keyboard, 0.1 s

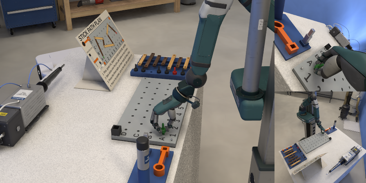R 70 827 1182, -2 100 0, -100 -2 1, 13, tips 15 33 124, 24 60 125, 6 62 125. Base. Camera 1774, -2 49 87, 100 4 0

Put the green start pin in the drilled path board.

> d1 x13
